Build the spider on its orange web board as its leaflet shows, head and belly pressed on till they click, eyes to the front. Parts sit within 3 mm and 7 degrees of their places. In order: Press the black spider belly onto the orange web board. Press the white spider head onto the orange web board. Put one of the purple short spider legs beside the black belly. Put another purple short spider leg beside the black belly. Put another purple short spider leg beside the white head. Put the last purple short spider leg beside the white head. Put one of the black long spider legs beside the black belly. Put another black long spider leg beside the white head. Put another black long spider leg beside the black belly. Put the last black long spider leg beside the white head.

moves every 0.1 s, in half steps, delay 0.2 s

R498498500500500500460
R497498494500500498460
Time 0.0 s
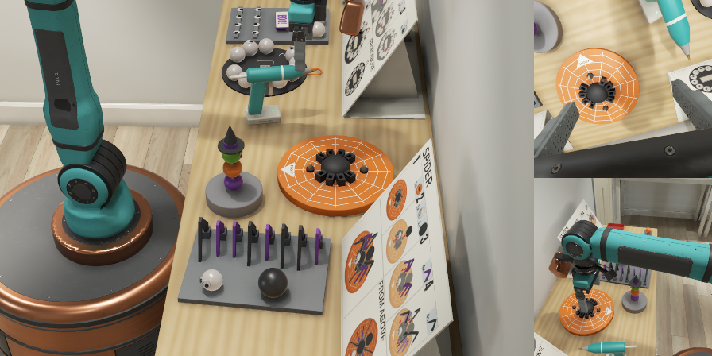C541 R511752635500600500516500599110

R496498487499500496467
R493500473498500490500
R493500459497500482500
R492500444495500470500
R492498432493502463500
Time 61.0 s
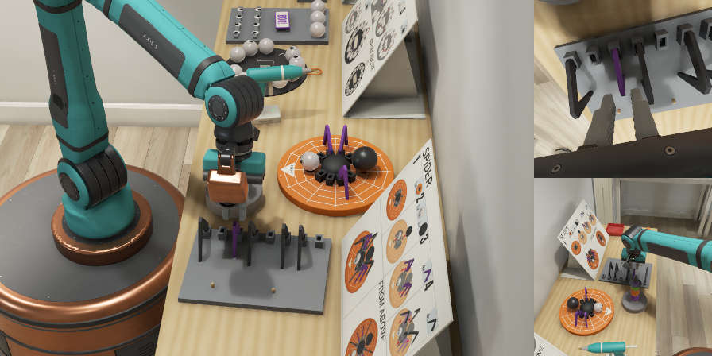C541 R476792552496596473599500487020

R498524498
hold
hold
hold
hold
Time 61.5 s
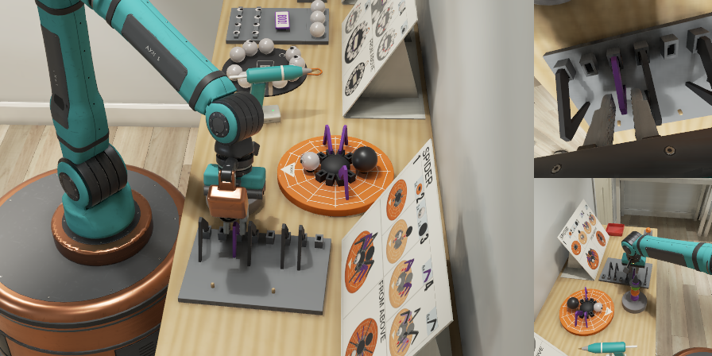C541 R476799551496596473599500487020

R498498502500500500480
hold
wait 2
R498496502
R498488502
R498478502
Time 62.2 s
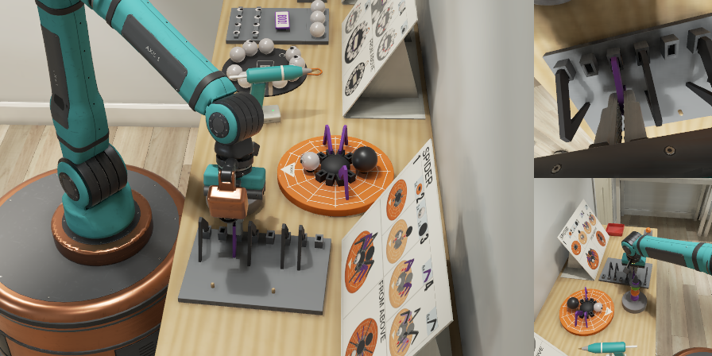C541 R476799551496596473599500487005

R498464502
R501452506498502500500
R508440517492504501500
R516434532488506502500
R527432551484508502500
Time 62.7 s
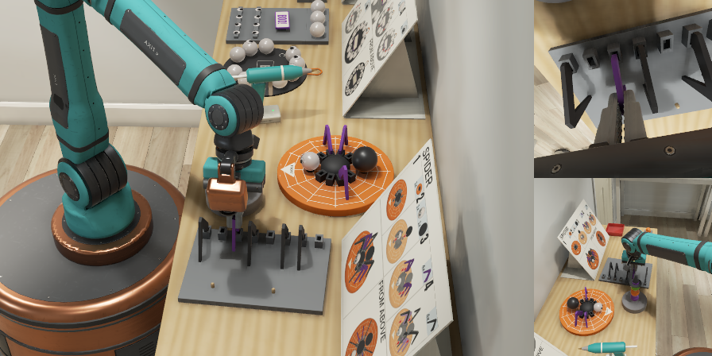C541 R476793552496596472599500486005

R538432563482508503500
R554440572482508503500
R568448577486508502500
R586466580
R597480581
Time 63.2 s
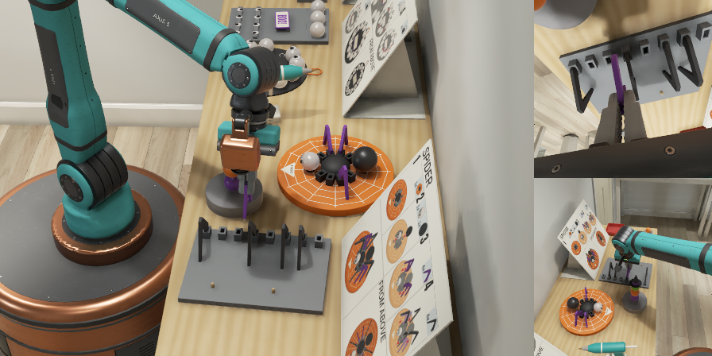C541 R483781562492592462598500481005

R606492578500502500500
R610502577502504500500
R612518574508508498500
R608534573513512495500
R595550564519514494500
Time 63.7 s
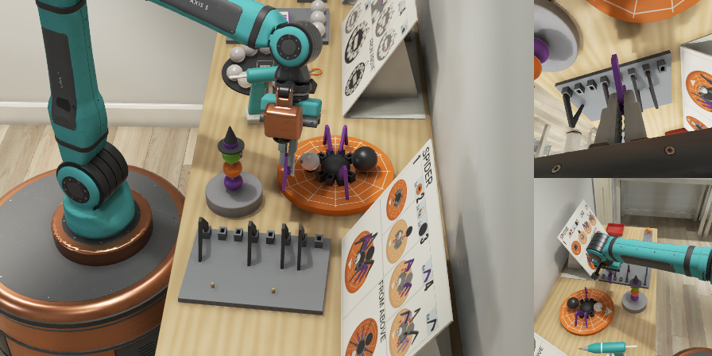C541 R504778578490591460598501478005

R577556553521512493500
R554554537517510495500
R532546524513506496500
R516532512
R506520506
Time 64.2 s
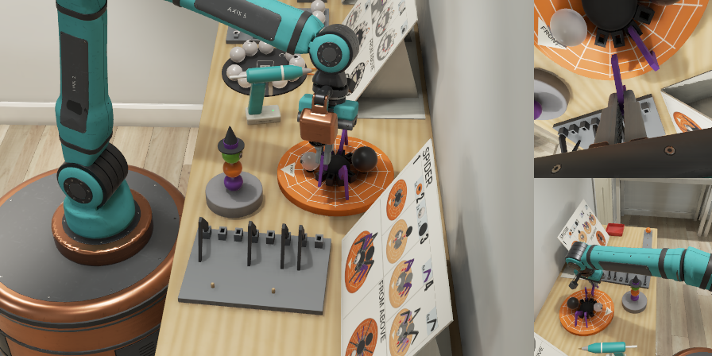C541 R520788589490595471595501470005

R501510502
hold
hold
hold
hold
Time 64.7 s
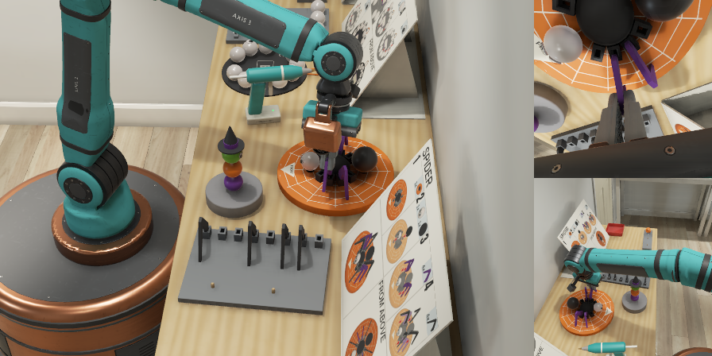C541 R522792590491596474595501469005

R499500503499502498500
R499502503
R499506503
R499508503
R499510503
R499512503
R498512501
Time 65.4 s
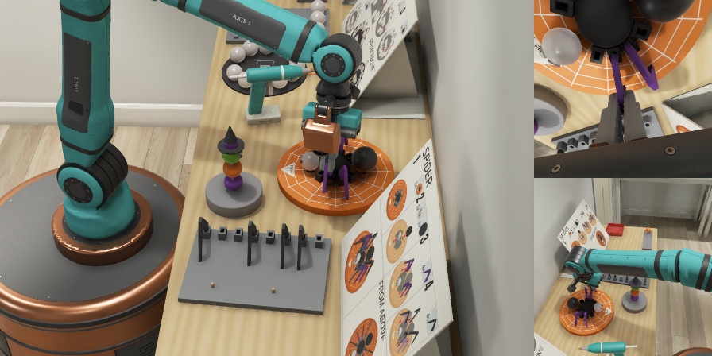C541 R522793590491596474595500469005

R498512501
R498512501
R498512501
hold
hold
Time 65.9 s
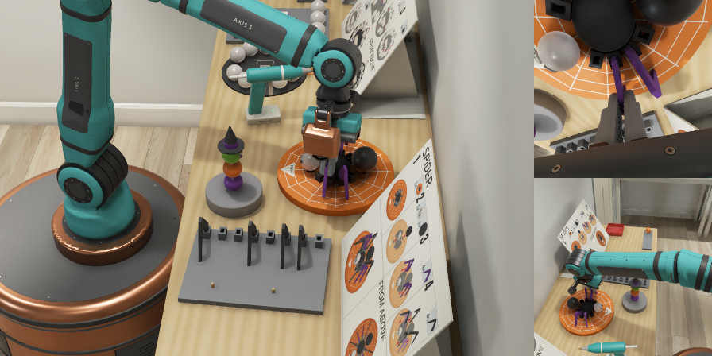C541 R522796590491596474595500469005

R499500503
hold
hold
R498498501499500498515
hold
R498498501
